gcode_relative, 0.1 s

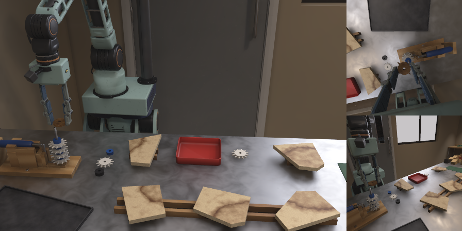R 473 -25 192, 1 0 -100, 5 -100 0, 42. Camera 1420 468 743, -87 -13 -48, -14 99 -2

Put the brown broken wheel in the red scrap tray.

G91 G1 X-6.5 Y22.1 Z0.8 A0.0 B0.0 C0.0 S32.7
